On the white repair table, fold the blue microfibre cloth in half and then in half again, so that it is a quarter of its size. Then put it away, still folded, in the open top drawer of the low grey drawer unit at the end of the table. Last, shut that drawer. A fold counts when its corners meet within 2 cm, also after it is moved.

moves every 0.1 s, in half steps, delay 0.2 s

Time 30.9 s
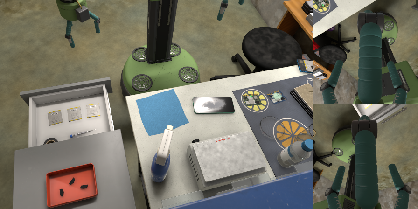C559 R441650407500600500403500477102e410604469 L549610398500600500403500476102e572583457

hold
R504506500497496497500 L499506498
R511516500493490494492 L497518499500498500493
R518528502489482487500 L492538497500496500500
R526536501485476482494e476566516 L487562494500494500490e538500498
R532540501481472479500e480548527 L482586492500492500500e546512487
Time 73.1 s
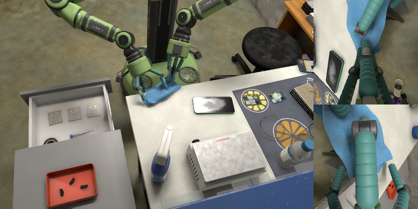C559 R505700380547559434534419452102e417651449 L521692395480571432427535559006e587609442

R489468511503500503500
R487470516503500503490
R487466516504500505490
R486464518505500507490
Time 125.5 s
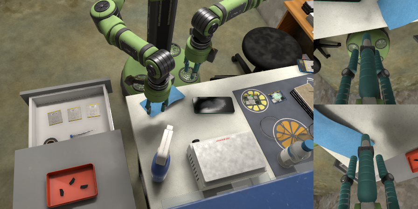C559 R506686360499600499526500403044e463637415 L540677395501600500414500449032e593619440

R525496542502466499500
R523498538502470499503 L501496504
R521498533502474499500
R514498525502482499500
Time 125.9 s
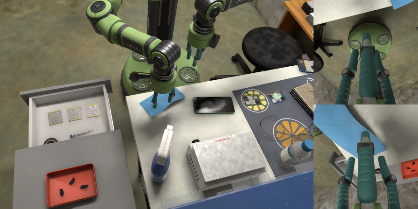C559 R510685367500600499545500411055e461639415 L542672403500600499412500452032e600614442

R508498514
R502500506500496500500
hold
hold
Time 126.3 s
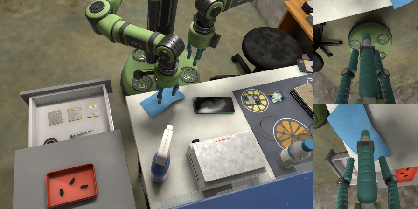C559 R513684372500600500556500417058e460639415 L542672403500600499412500452032e600614442

hold
R500512500500502500496
R500524500500502500493
R498534501
R498538501500502500500
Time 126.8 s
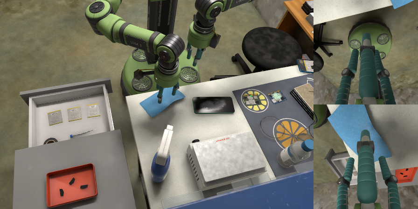C559 R513685372500600500557500418056e460639416 L542672403500600499412500452032e600614442

R498536501
R498534501
R498528501
R498526501
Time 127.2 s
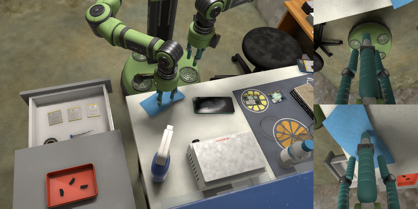C559 R513691373500600500556500417051e459643416 L542672403500600499412500452032e600614442

R492516497500504500500
R481508494500510500500
R469504491500516500500
R461504487500518500500
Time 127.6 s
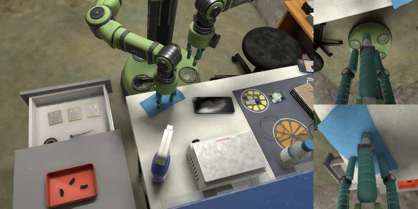C559 R513696373500600500555500417051e459645416 L542672403500600499412500452032e600614442

R456504487500520500500e476494505
R455504487500522500500
R455504487500522500500
R456504487500522500500
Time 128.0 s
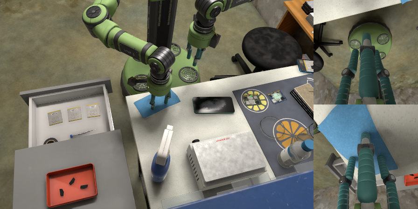C559 R507696371500600500546500411051e455644417 L542672403500600499412500452032e600614442

R456504487500522500500
R456504487500522500500
R462504489500518500500
R469502491500514500500
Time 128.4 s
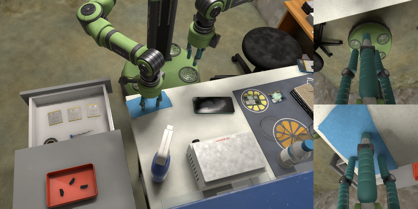C559 R499696369500600500533500406051e451644419 L542672403500600499412500452032e600614442

R481492494501510502500
R490480497 L499502498501500502497
R497458499 L492504490496498506500
R497446499499500498504 L483504483492492512496
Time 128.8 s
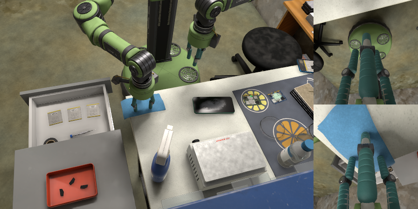C559 R493695367500600500524500403051e448644420 L542672403500600499412500452032e600614442

R493452498502506493500 L470506471484488519500
R484472497508512486506 L460510462479484523496
R476492494513518478500 L456514457476482526500
R472504494515522473504 L455514455474482527496
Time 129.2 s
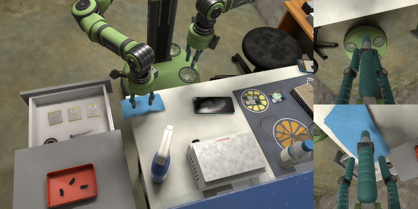C559 R493687367501600500522500403055e448640420 L539673401494600495414492449025e601615442

R470510494515524473500 L455510455475482529500
R470510494515524473505 L455510455475482529496
R469510492515524473500 L457510454475482529500
R469510492516524470504 L458512456475482529497e504518499
